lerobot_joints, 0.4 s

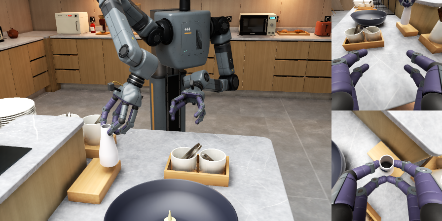R joints -21 131 -15 89 -81 60 4, 525 -691 204, -3 -53 -85, -100 -4 6, 28, tips 22 -24 175, 22 24 175, -22 8 170, -22 -8 170. L joints 7 15 -72 120 -10 -47 114, 419 -283 123, 48 -76 -44, -84 -53 1, 99, tips 22 59 176, 22 -59 176, -22 -59 176, -22 59 176. Torso joints 700. Camera 1478 -1106 666, -77 52 -36, 57 82 -2
{"right_j1.pos": -20.6, "right_j2.pos": 130.7, "right_j3.pos": -14.7, "right_j4.pos": 88.5, "right_j5.pos": -81.0, "right_j6.pos": 60.0, "right_j7.pos": 3.7, "right_grip.pos": 19, "right_thumb_x.pos": 22.0, "right_thumb_y.pos": -23.5, "right_thumb_z.pos": 175.4, "right_index_x.pos": 22.1, "right_index_y.pos": 23.9, "right_index_z.pos": 175.0, "right_middle_x.pos": -22.1, "right_middle_y.pos": 7.9, "right_middle_z.pos": 170.3, "right_ring_x.pos": -22.1, "right_ring_y.pos": -7.6, "right_ring_z.pos": 169.9, "left_j1.pos": 7.3, "left_j2.pos": 14.6, "left_j3.pos": -71.7, "left_j4.pos": 120.0, "left_j5.pos": -10.0, "left_j6.pos": -47.2, "left_j7.pos": 113.8, "left_grip.pos": 66, "left_thumb_x.pos": 22.4, "left_thumb_y.pos": 59.4, "left_thumb_z.pos": 175.8, "left_index_x.pos": 22.1, "left_index_y.pos": -59.1, "left_index_z.pos": 176.0, "left_middle_x.pos": -22.1, "left_middle_y.pos": -59.5, "left_middle_z.pos": 176.1, "left_ring_x.pos": -22.1, "left_ring_y.pos": 59.5, "left_ring_z.pos": 176.2, "t1.pos": 699.6}

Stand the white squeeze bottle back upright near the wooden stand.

{"right_j1.pos": -30.1, "right_j2.pos": 129.5, "right_j3.pos": -11.9, "right_j4.pos": 78.9, "right_j5.pos": -77.2, "right_j6.pos": 63.4, "right_j7.pos": 10.6, "right_grip.pos": 9, "right_thumb_x.pos": 22.0, "right_thumb_y.pos": -8.1, "right_thumb_z.pos": 170.0, "right_index_x.pos": 22.1, "right_index_y.pos": 1.9, "right_index_z.pos": 166.9, "right_middle_x.pos": -22.1, "right_middle_y.pos": 2.6, "right_middle_z.pos": 168.0, "right_ring_x.pos": -22.1, "right_ring_y.pos": -2.6, "right_ring_z.pos": 167.8, "left_j1.pos": 7.3, "left_j2.pos": 14.8, "left_j3.pos": -71.7, "left_j4.pos": 120.1, "left_j5.pos": -9.9, "left_j6.pos": -47.1, "left_j7.pos": 113.8, "left_grip.pos": 66, "left_thumb_x.pos": 22.3, "left_thumb_y.pos": 59.6, "left_thumb_z.pos": 175.8, "left_index_x.pos": 22.1, "left_index_y.pos": -59.2, "left_index_z.pos": 176.0, "left_middle_x.pos": -22.1, "left_middle_y.pos": -59.8, "left_middle_z.pos": 176.1, "left_ring_x.pos": -22.1, "left_ring_y.pos": 60.5, "left_ring_z.pos": 176.1, "t1.pos": 699.6}
